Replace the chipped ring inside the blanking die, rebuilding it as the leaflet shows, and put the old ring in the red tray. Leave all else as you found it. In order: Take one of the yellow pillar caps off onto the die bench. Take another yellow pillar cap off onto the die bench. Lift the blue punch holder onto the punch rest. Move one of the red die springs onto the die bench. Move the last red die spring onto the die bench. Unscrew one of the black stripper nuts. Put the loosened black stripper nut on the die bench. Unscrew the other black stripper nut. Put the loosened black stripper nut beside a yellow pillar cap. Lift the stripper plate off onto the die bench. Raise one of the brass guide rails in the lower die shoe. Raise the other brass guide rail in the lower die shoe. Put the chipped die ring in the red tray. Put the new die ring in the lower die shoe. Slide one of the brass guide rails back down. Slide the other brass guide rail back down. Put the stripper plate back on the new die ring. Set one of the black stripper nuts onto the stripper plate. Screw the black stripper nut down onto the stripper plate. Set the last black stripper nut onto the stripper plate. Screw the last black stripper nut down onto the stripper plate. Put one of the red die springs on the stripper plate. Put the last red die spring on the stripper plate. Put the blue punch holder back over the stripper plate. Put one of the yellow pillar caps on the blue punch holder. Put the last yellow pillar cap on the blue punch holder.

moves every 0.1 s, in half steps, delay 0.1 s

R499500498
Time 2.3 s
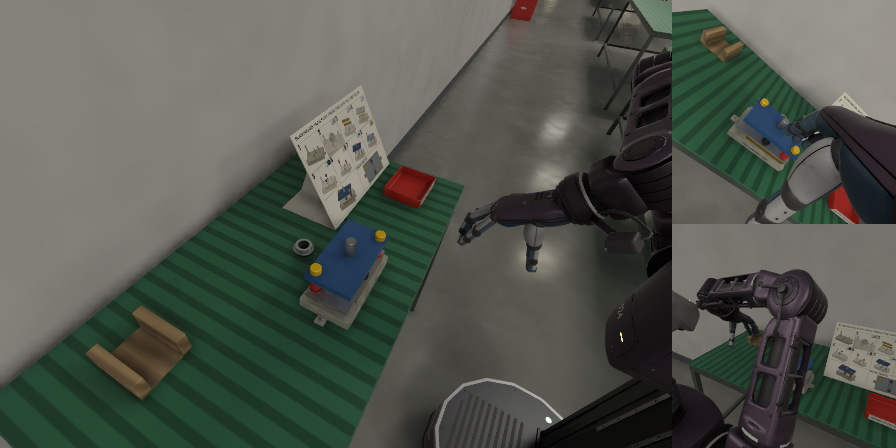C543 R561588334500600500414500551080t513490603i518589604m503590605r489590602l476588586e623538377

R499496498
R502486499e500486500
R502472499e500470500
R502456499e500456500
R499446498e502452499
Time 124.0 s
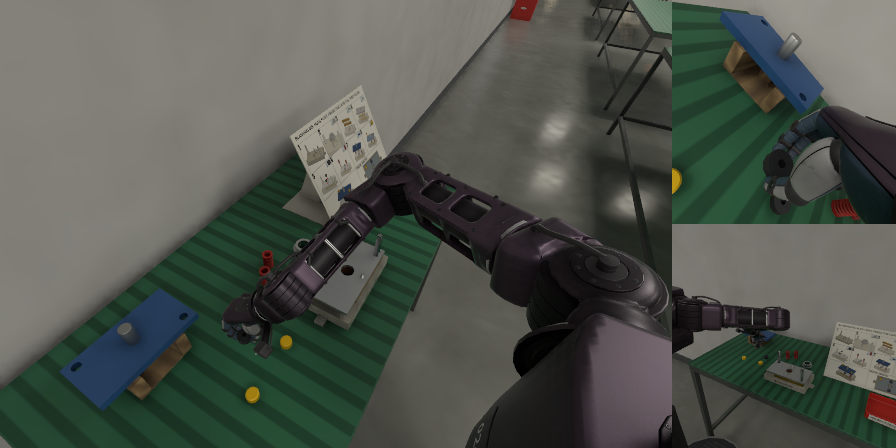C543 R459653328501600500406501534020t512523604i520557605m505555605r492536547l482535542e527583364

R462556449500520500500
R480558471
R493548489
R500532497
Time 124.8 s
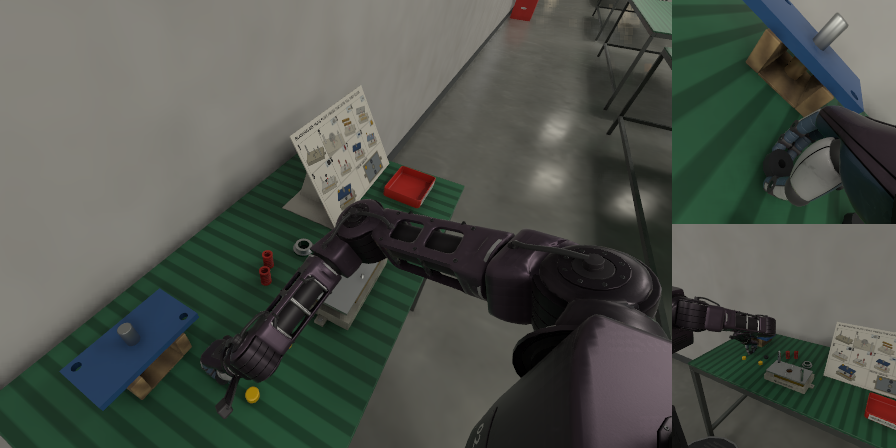C543 R450669317500600500412500547021t512523604i520557605m505555605r492536547l482535542e515596350

hold
hold
R501500498
hold
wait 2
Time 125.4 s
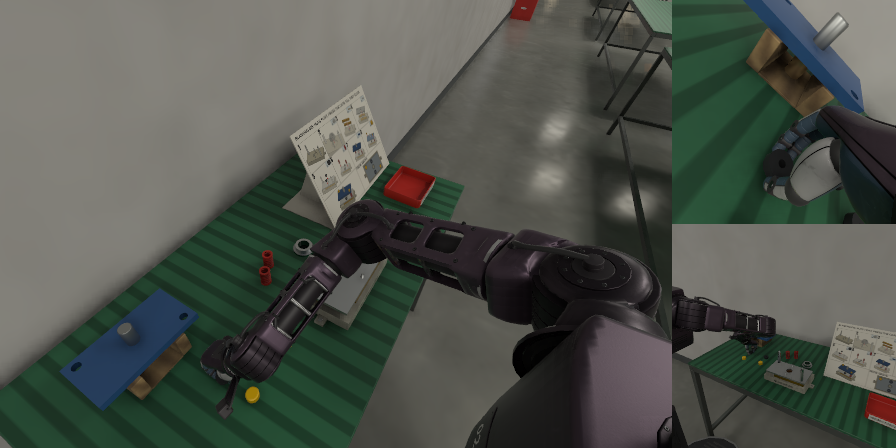C543 R450669317500600500412500547021t512523604i520557605m505555605r492536547l482535542e515596350

Rt501511497i499493498m500496498
Rt500499500i500499500m500499500
Rt500498500i500502500m500502500
Rt500497500i500504500m500504500
Rt500490500i500511500m500511500r500500501l500500501
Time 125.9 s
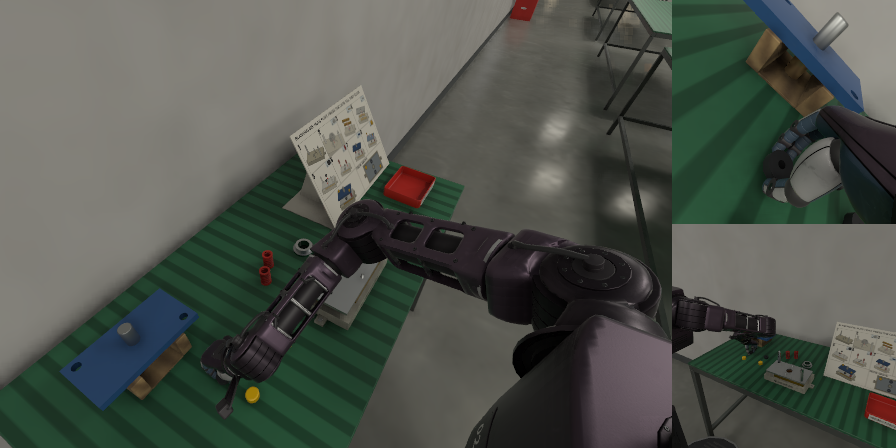C543 R450669317500600500412500547024t512520605i520558606m505556605r492536547l482535542e515596350

Rt501490500r500498505l500498504
Rt501494500i500506500m500506500r500499504l500499503
Rr500498504l501499505
Rt500501500r500499504
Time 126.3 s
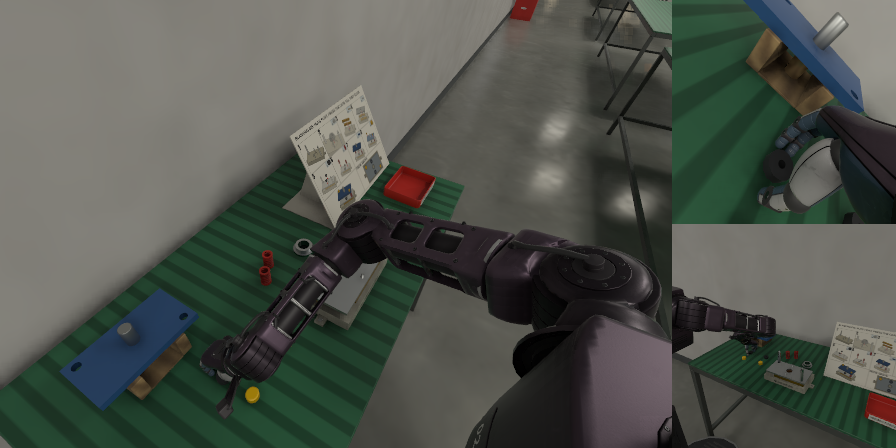C543 R450669317500600500412500547043t513511605i520568606m505567605r492534550l481533545e515596350

Ri500499500l501499503
Rr500501503
Rr500500501l500500501
Rr500500501
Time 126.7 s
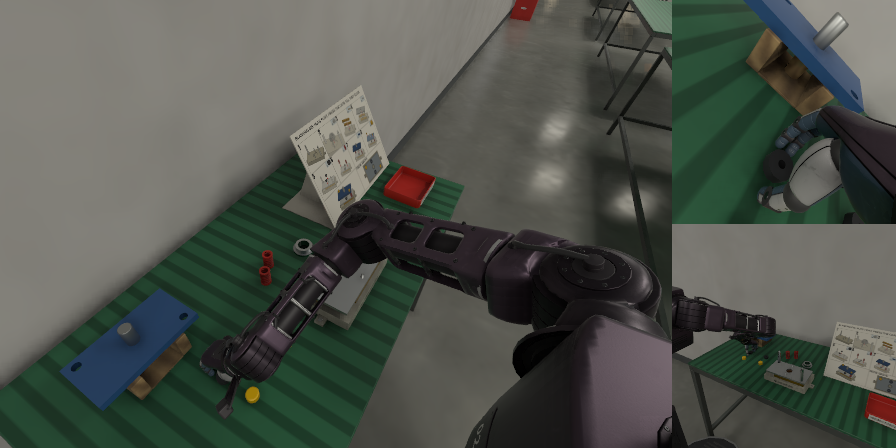C543 R450669317500600500412500547042t513512605i520567606m505567605r492534555l482533549e515596350

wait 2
R501474498t500495500i500505500m500505500
R506450502e503470518
R521434522e517454537
R537434543
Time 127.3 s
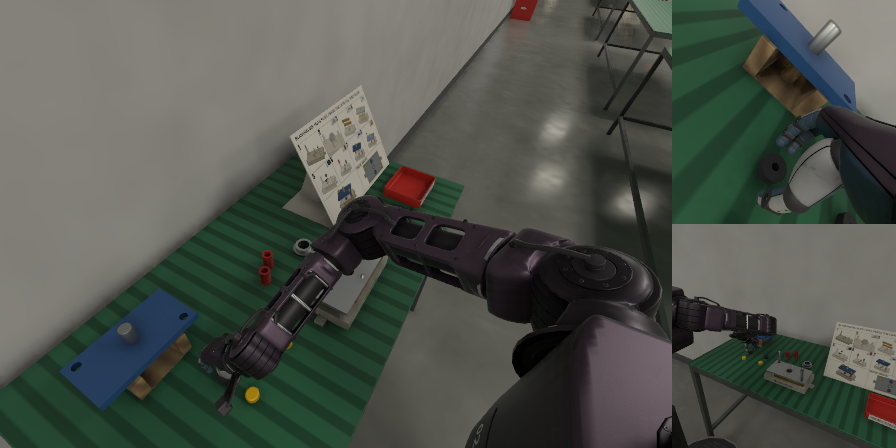C543 R451664317500600500412500547049t513509605i520571606m505570605r492534555l482533550e515594352

R552440563
R562444573
R566446577e586452559
R566446577e591448553
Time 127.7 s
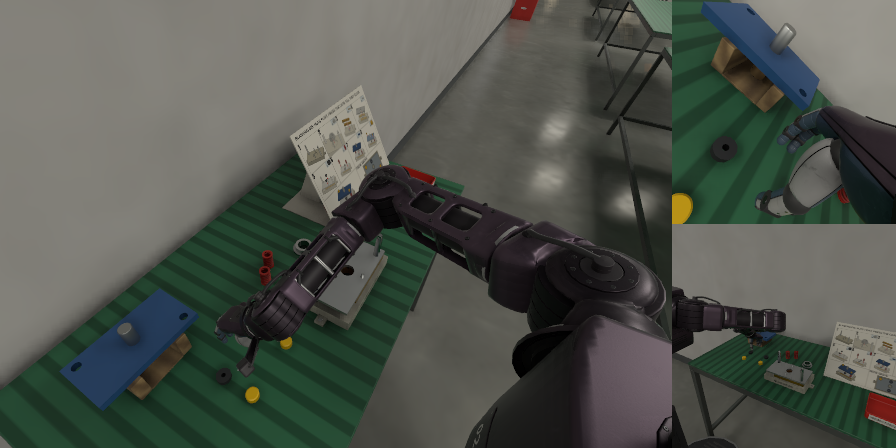C543 R460652329500600500412500547051t513507605i520572606m505572605r492534555l482533550e526585363

R565448579
R565448579
R567446580
R566446577
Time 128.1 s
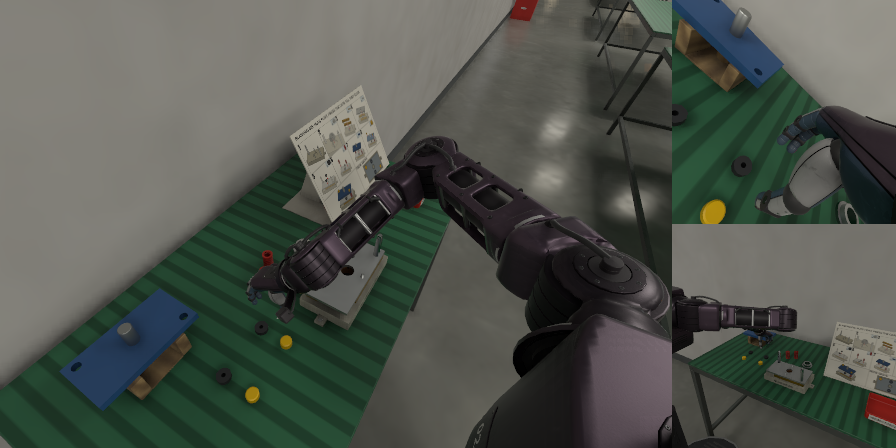C543 R473642344500600500412500547052t513507605i520572606m505572605r492534555l482533550e545576372

R568448578
R565456579
R565478581
R567504583
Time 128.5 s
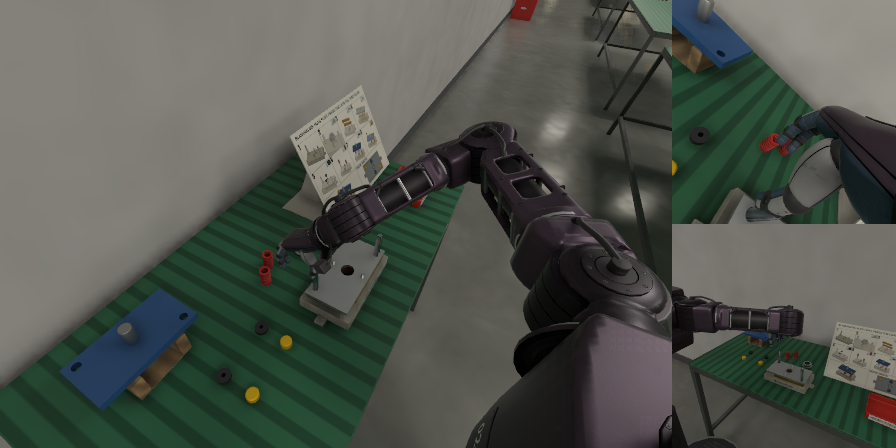C543 R486632360500600500412500547052t513507605i520572606m505572605r492534555l482533550e567570375

R567536580
R560556572
R552558560
R539548547
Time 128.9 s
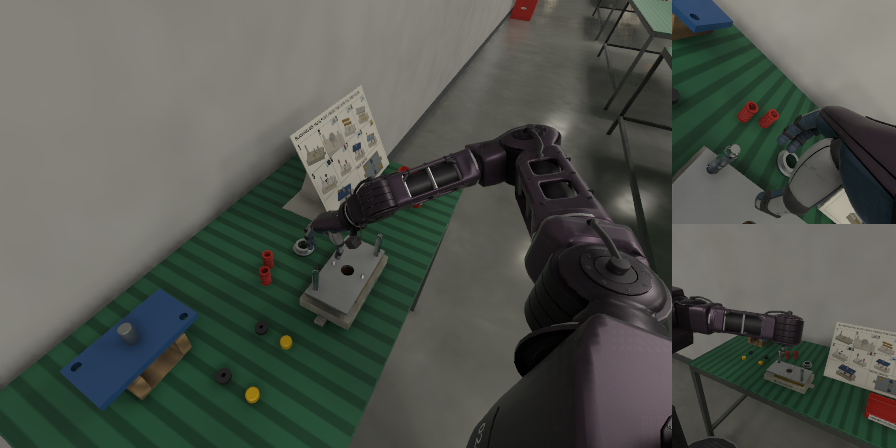C543 R498637376500600500412500547052t513507605i520572606m505572605r492534555l482533550e582570373

R523528526
hold
hold
hold
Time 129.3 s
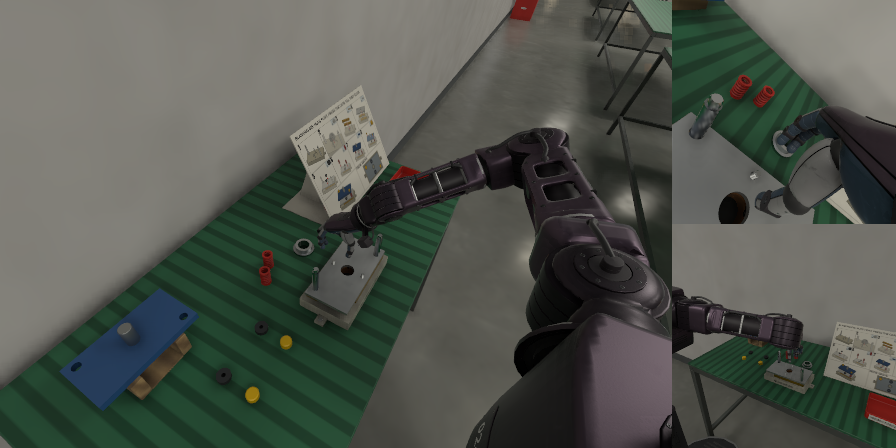C543 R504644383500600500412500547052t513507605i520572606m505572605r492534555l482533550e585570372

hold
hold
R497500497
hold
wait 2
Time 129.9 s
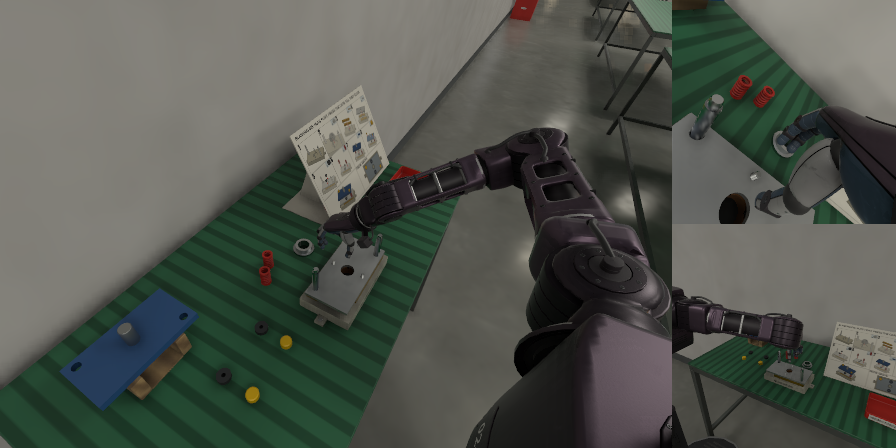C543 R503644383500600500412500547052t513507605i520572606m505572605r492534555l482533550e585570372

hold
Rt500498500i499502500m500501500r500500501
Rt500493501i499508501m500506501r500498510l500499503
Rt500487500i498511500m499512501r498510534l500500522
Rt500485498i498514498m499515500r497537545l498520539
Rm499512499r497552534l494551532
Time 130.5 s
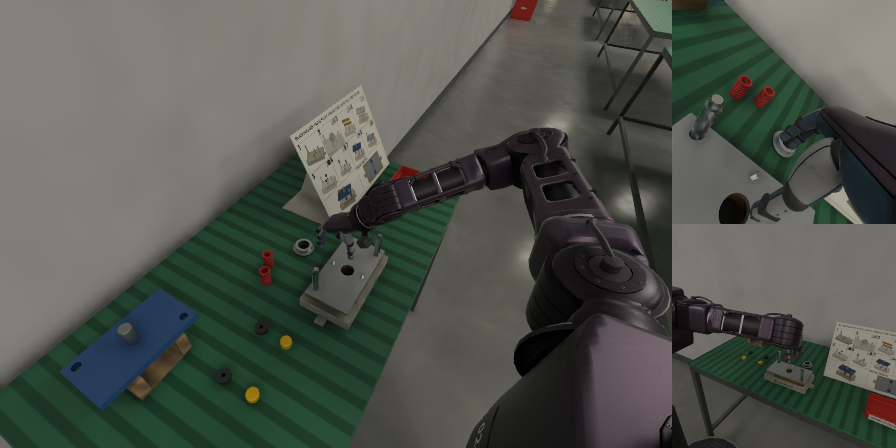C543 R503644383500600500412500547071t512497605i519582606m504581606r491535580l482530565e585570372

Rr500542512l494551514
Rr501524500l497531498
Rr500511498l500511496
Rt500505501i500496501m500496500r500499499l500499501
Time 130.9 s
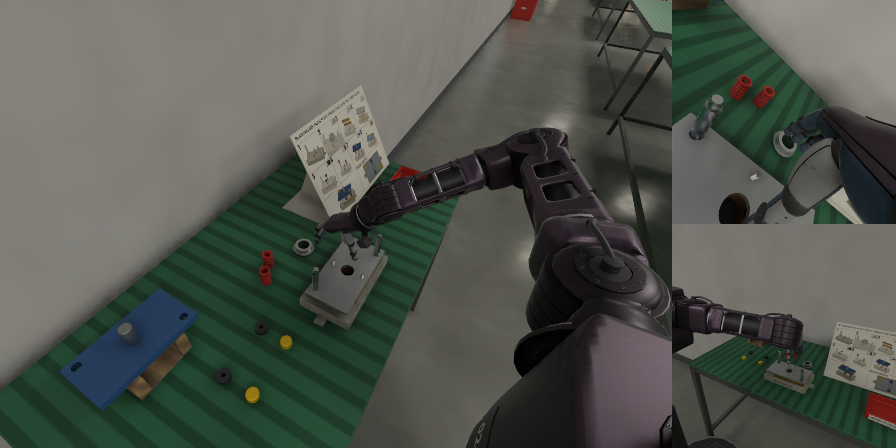C543 R503644383500600500412500547080t512490603i518589604m504590605r490587603l477583588e585570372

R500508497t500517501i500484501m500487500r500490499l500490504
R500520497502500504500t500516501m500487500r500489500
R503530497t500508500i500489500m500487500r500489500l500496502
R503532497503500505500t500504500m500495500r500495500l500498500
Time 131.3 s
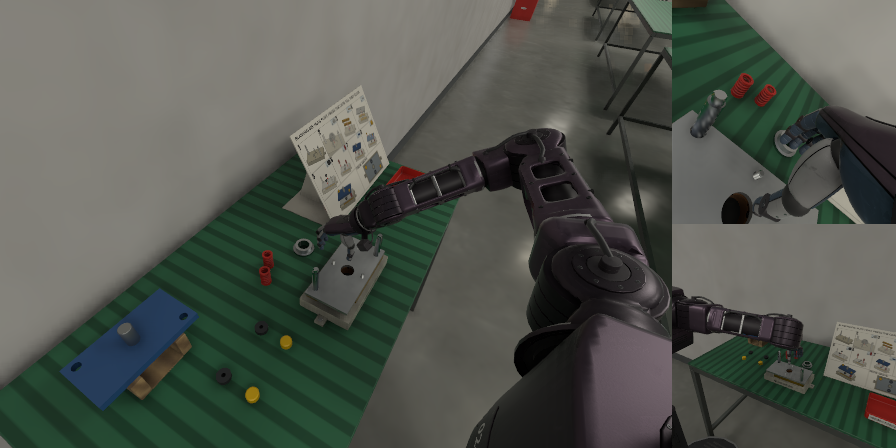C543 R503646383499600500412499547058t512505604i518574605m504577605r490578602l477575592e584571372

R503532497502500504500t500503500i500499500m499500500r500496500
R501532496502500504500t500502500i500499500m500498500l500501500
R500530497m500498500l499502499
R498530499
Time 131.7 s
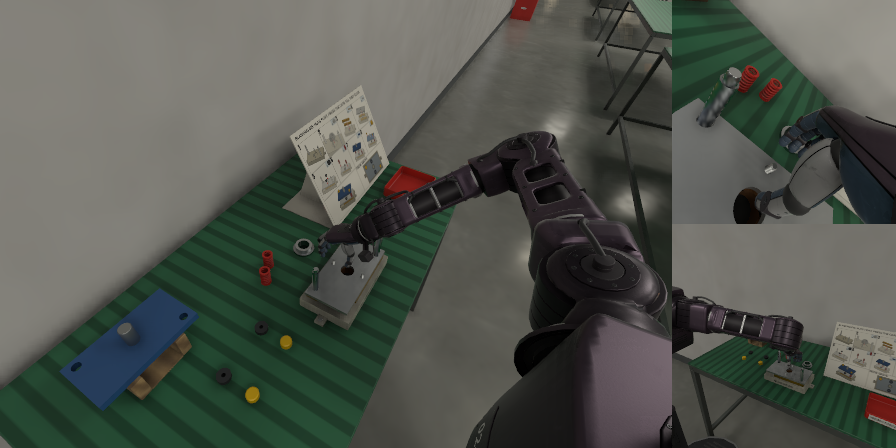C543 R504653382496600502412496547052t512507604i518572605m503573605r490573602l477573592e583572372

R498528499502500501500l499502499e481504505
R498526499l500502499e482504503
R498516499l500502499
hold
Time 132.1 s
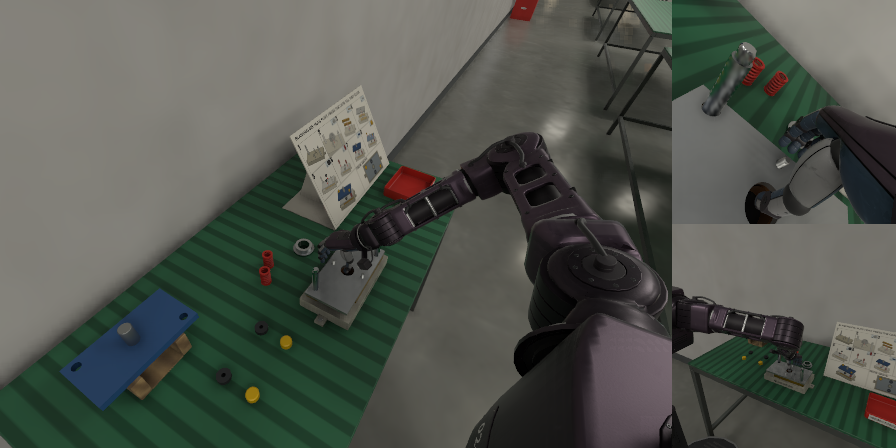C543 R504658383495600502412495547051t513507604i518571605m504572605r490572602l477572593e579574373

Rl499503499
Rt500504500i500497500m500497500r500497500l499502499
Rt500505500i500495500m500495500r500495500l499500499
Rt500505500i500495500m500495500r500495500l499500499
Rt500505500i500495500m500495500r500495500l500501499
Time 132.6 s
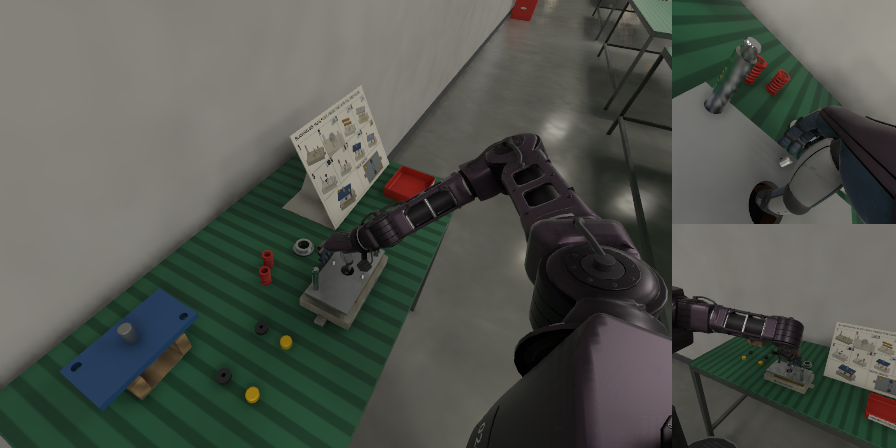C543 R504659382495600502412495547046t513510604i518569605m504570605r490570602l477570593e579574373

Rt500504500i500495500m500495500r500495500l500502498
Rt500504500i500495500m500495500r500495500
Rt500504500i500495500m500495500r500495500l499506498
Ri500497500m500499500r500495500l499503500
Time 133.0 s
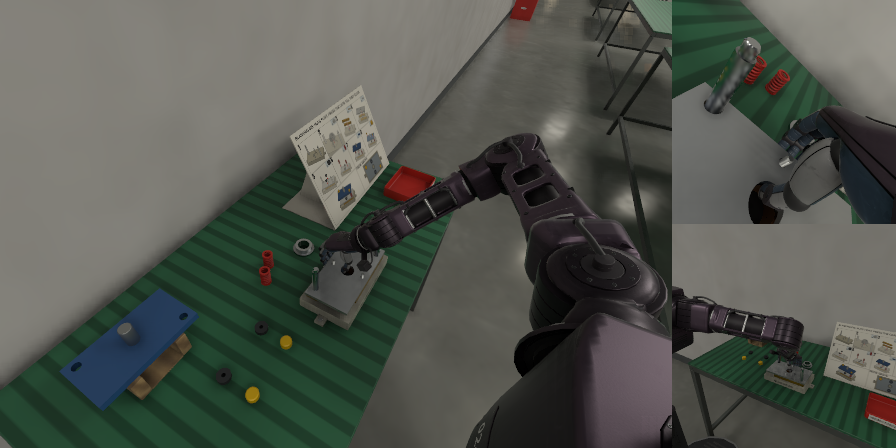C543 R504659382495600502412495547036t513515604i518564605m504564605r490564602l478569592e579574373

Rt502523494i500488497m500495498r500497499l500499500
Rt504540484i499479494m500490497r500494498l500497501
Rt506545477i499475491m500487496r500492498
Rr500493498l500499500
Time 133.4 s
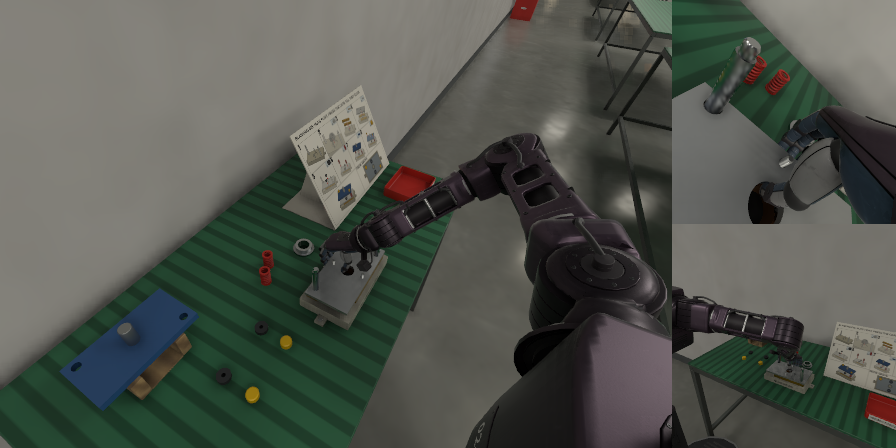C543 R504659382495600502412495547032t513517604i517562605m504562605r489563602l477571592e579574373

Rt506545477i500472490m500485495
hold
Rl500499500
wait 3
R500498500500502500500
hold
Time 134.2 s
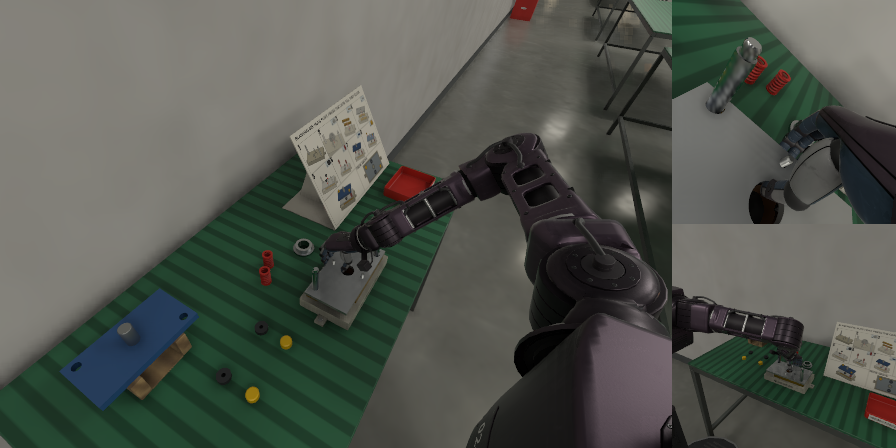C543 R504659382496600502412495546031t513518604i516562605m503562605r489562602l477569592e579574373

hold
R499494502498502496500
R499490502496502492500
R499480502496502492500
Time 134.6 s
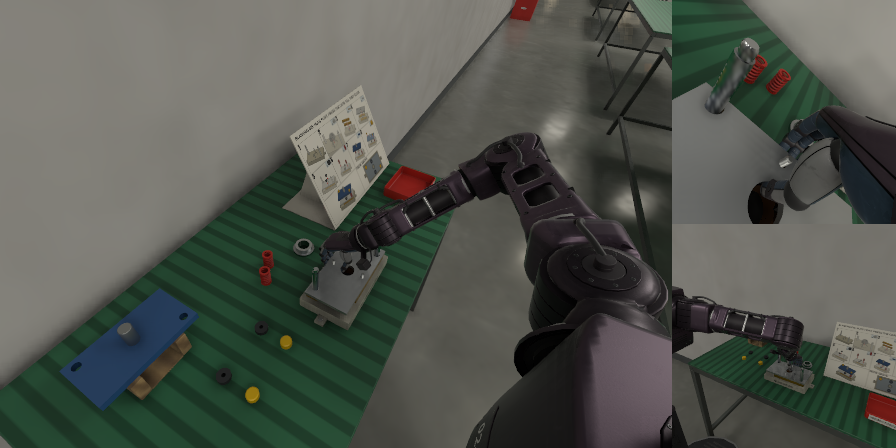C543 R504658383497600501412497547031t513517604i516561605m503562605r489562602l477569592e579574373

R500470500497500495500t505545475i501473490l500499500
R500460500
R501458498
R500468497
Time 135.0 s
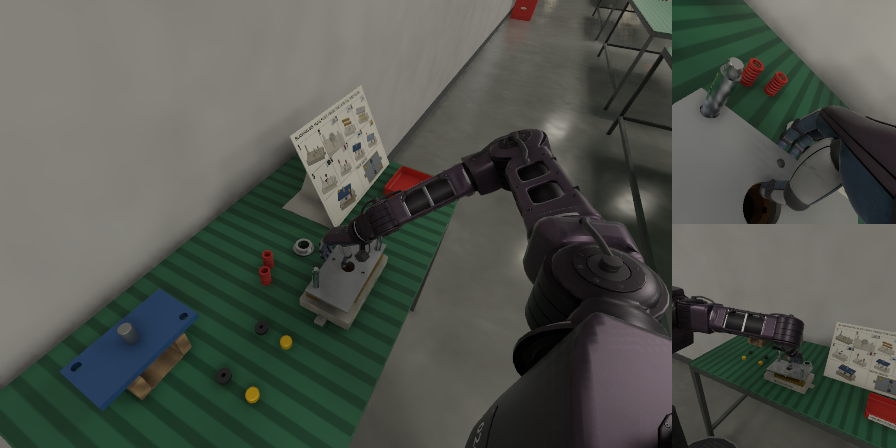C543 R504653383500600499412501547031t513517604i520561605m503562605r489562602l477568592e580572373

hold
R500494497
hold
R500496497
R500488497
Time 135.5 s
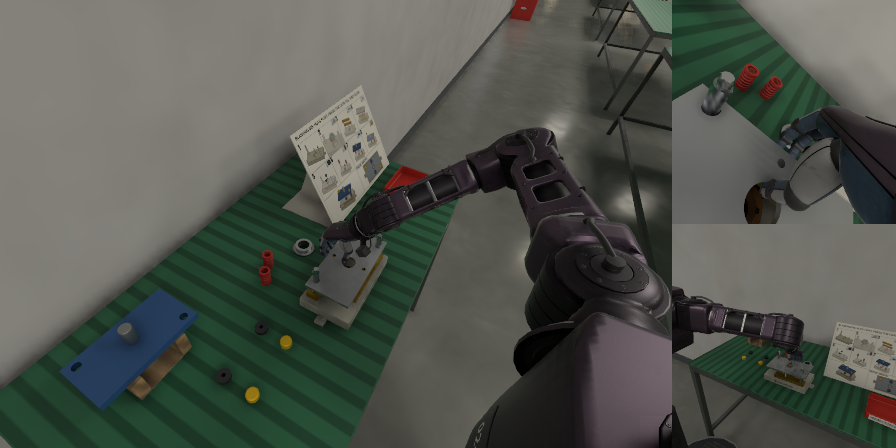C543 R504651383500600499412501547031t513517604i521561605m503562605r489562602l477568592e582571373

R500474497
R500462497
R500456497
R500464497
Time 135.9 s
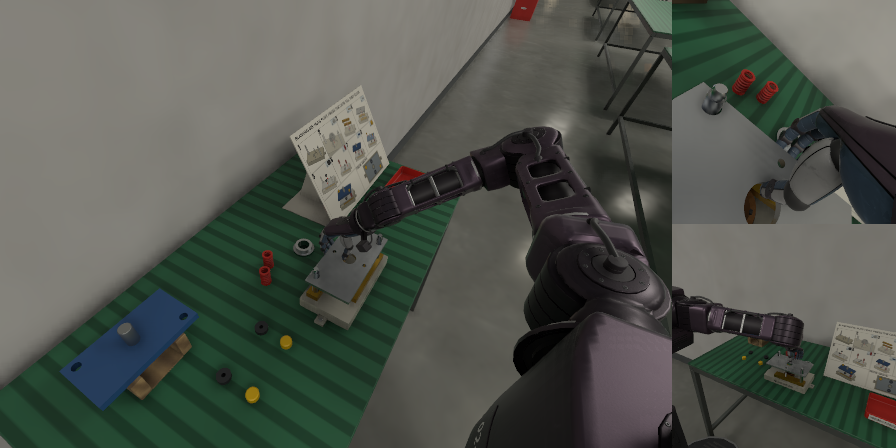C543 R504646383500600499412501547031t513517604i521561605m503562605r489562602l477568592e583570373

R500480497500500497500
R500488497
hold
hold
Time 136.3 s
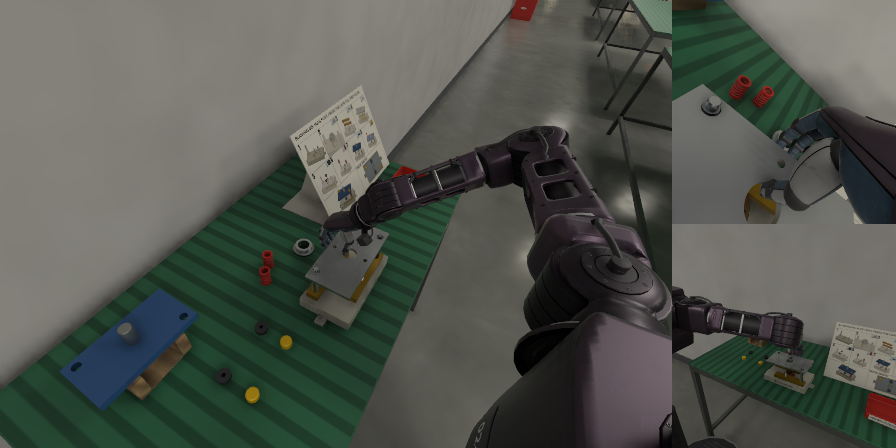C543 R504643383501600499412501547031t513517604i521561605m503562605r489562602l477568592e585569372

R500478497
R498460496
R492446488t505545476i496473490m501486496r501494499
R482446475
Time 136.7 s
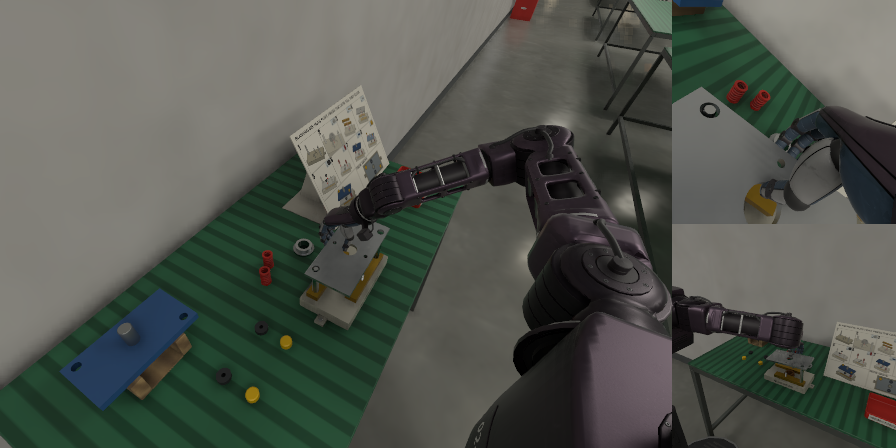C543 R503638383501600499412501547031t513517604i521561605m503562605r489562602l477568592e586569372

R461454453
R439464432500500500500
R425480418
R420490412e404496517
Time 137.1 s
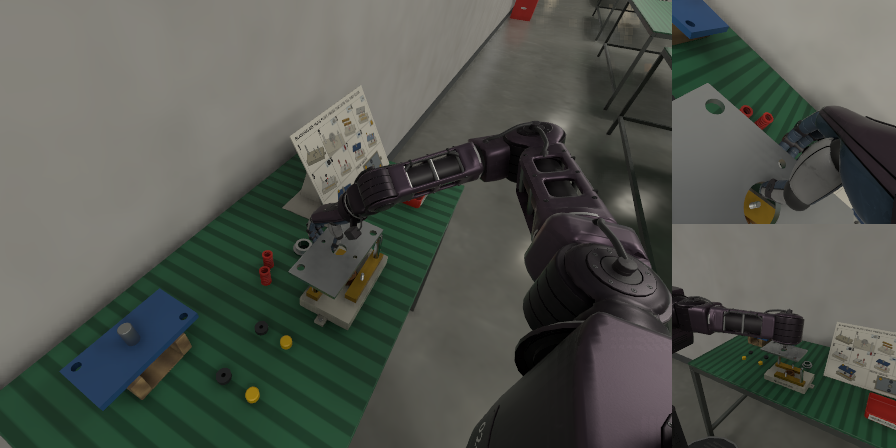C543 R495630373500600499412501547031t513517604i516561605m503561605r490561602l477568592e582568373

R419496409500500500500e393494511
R418496410
R421498410
R423498411
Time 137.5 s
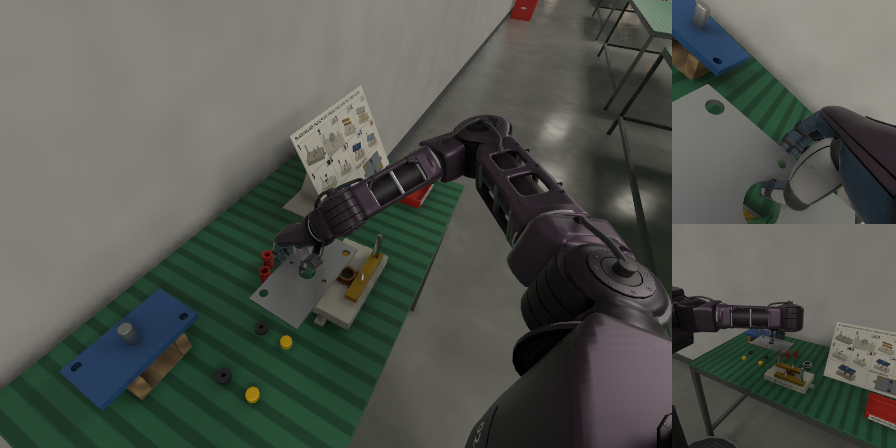C543 R479630356500600500412500547031t513517605i516561605m503561605r490561602l477568592e561568375

R432502422
R444508436
R458532450499498502500e435520478
R467558458e442530476
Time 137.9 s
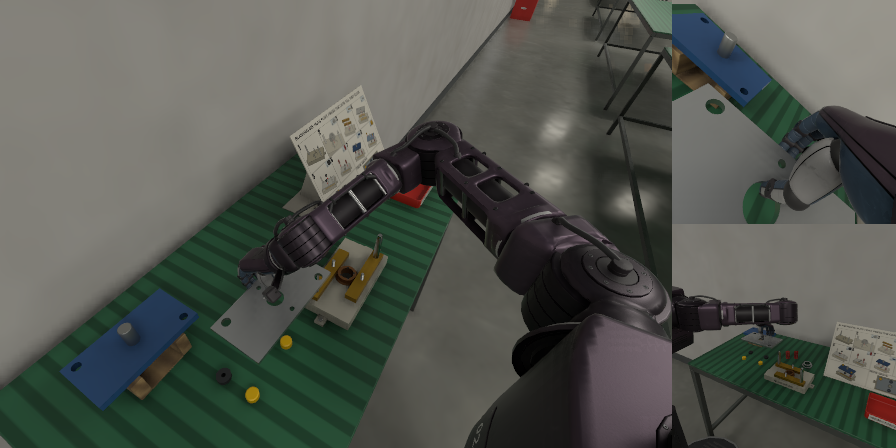C543 R466632342500600500412500547031t514517605i516561605m503561605r490561602l477568592e541570372

R469584459
R464596458500500500500
R466596459
R472592465
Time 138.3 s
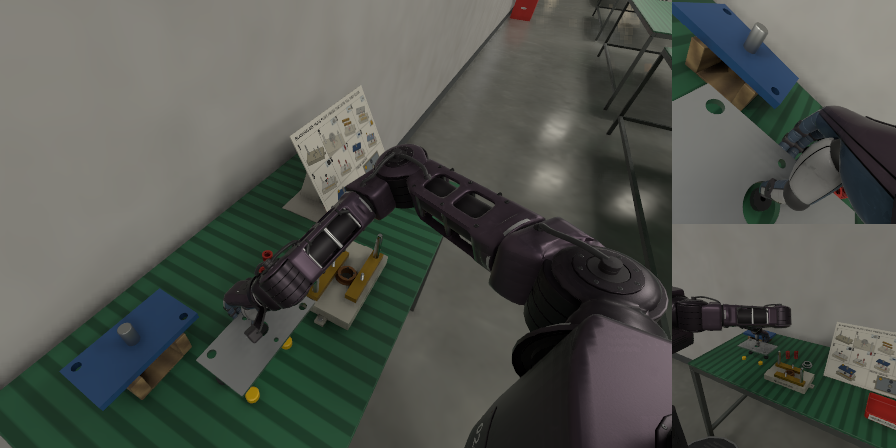C543 R459649335500600499412500547031t514517605i516561605m503561605r490561602l477568592e530579366

R485574477e473546470
R496556489e485532480
R501534498e498520490
R504522498500500500500e499514494
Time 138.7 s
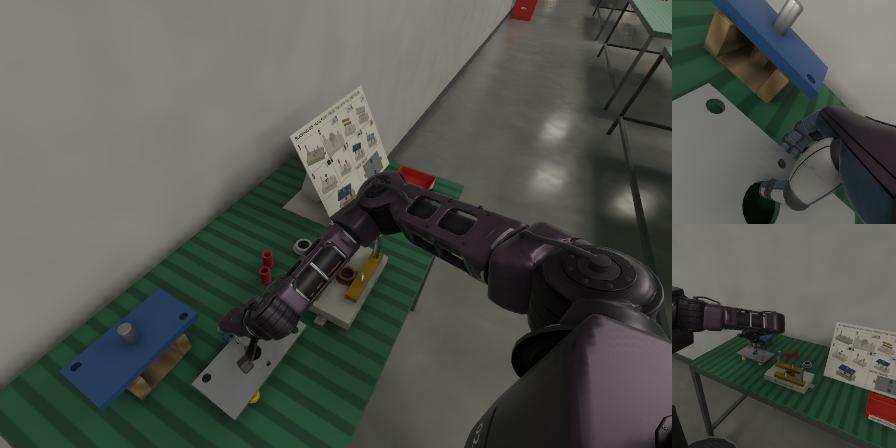C543 R456663331499600499412500547031t514517605i516561605m503561605r490561602l477568592e523588360

R501508498t503545476i500473490r501495500e498506496
Re498502499
hold
Ri504474491r500494499
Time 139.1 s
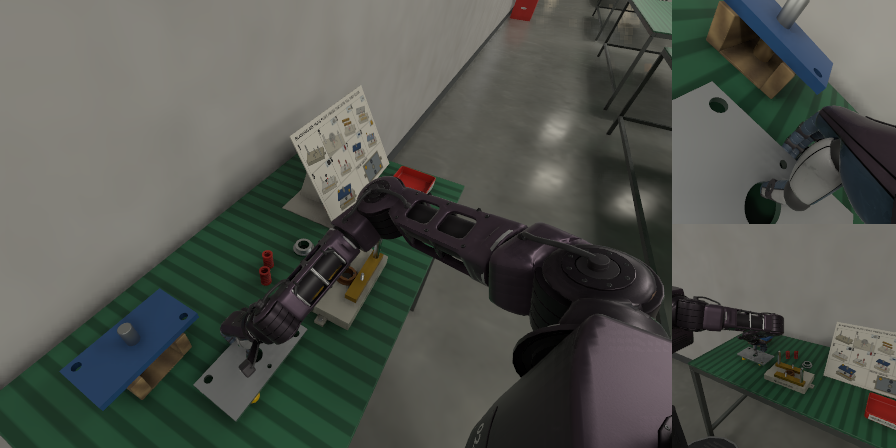C543 R456666331499600500412499547031t513517604i513561605m503561605r490561603l477568592e523590359

hold
R501500498500500500500t500525492i502486497m501493498r500497499
Rt499500500i497498500m499500500r501500500
Rt500498500i497502500m499502500r500502500l500502500
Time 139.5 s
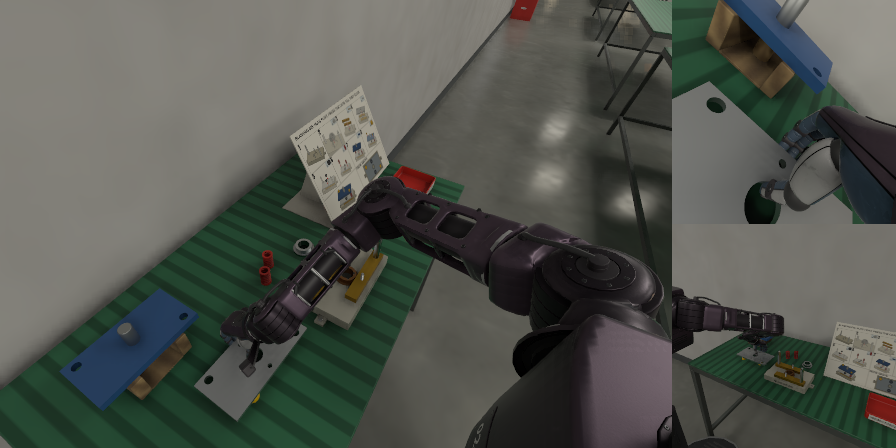C543 R456666331499600500412499547032t513516605i516562605m503562605r490561603l477568592e523591359

Rt500497500i498504500m500504500r500504500l500505500
Rt500490499i498511499m500510500r500509500l500510498
Rt500488499i501513500m500511500r500510500l500508498
Rt500493500i503506500m501505500r499507500l500503499
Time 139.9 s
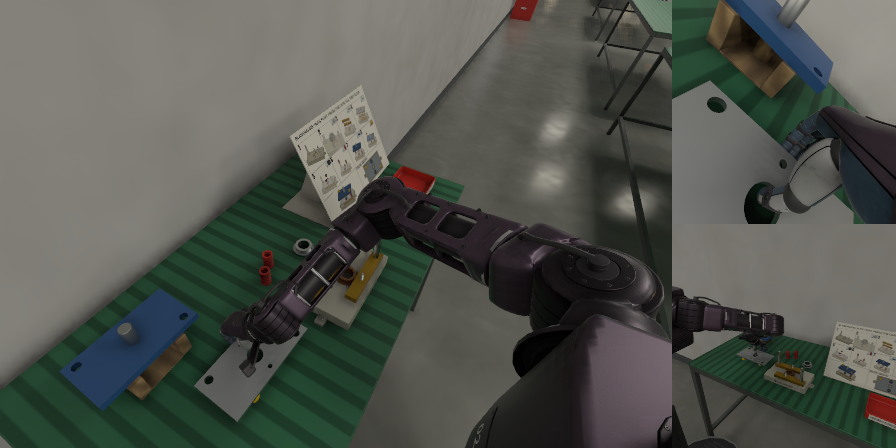C543 R456666331499600500412499547047t513509604i513570605m503569605r490568603l477576591e523591359

Rt500499500i503500500r499502499l500498501
Rt500502500i502497500l500496501
Rt500502500i501498500
Rt500502500i501499500
hold
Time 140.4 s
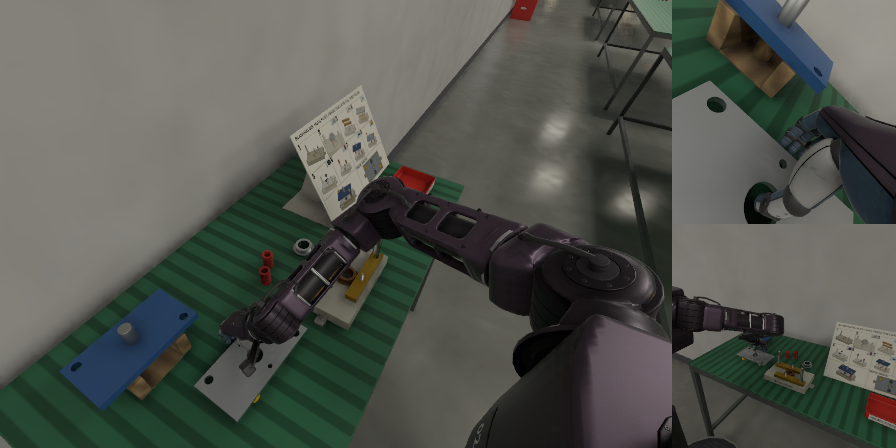C543 R456666331499600500412499547052t512506604i517572605m504572605r489572602l476574592e523591359

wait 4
R501500496
hold
hold
R501498498
hold
R501490498
R500474497
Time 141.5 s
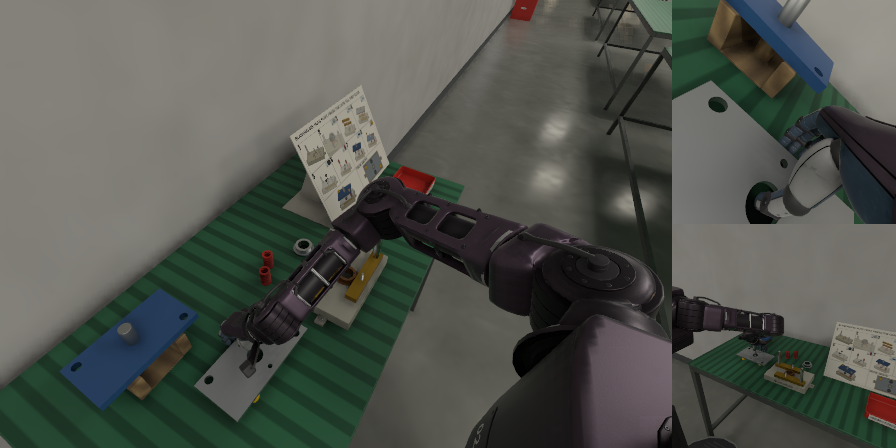C543 R456666331499600500412499547052t513507604i517571605m504572605r489572602l476574592e523591359

R500460497
R501456498
R501464498500500497500
Re499484504
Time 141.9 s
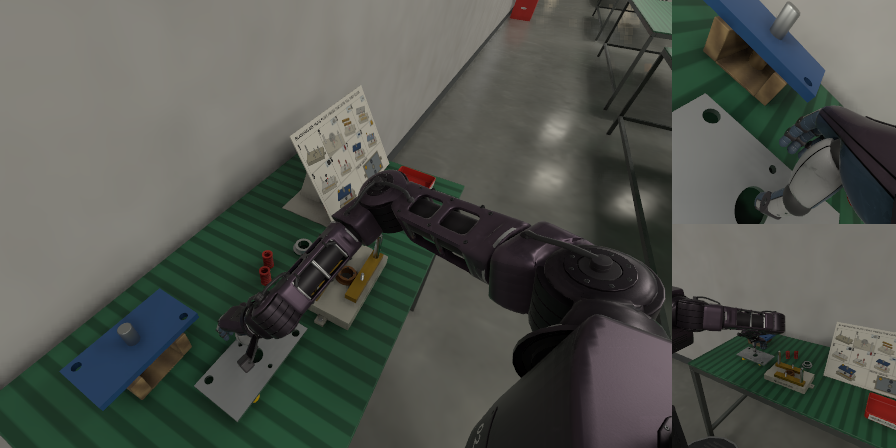C543 R456660331499600500412499547052t513507604i517571605m504572605r489572602l476574592e524588361

hold
hold
R500498497
hold
Rt500498500i501503500m500501500r500499500
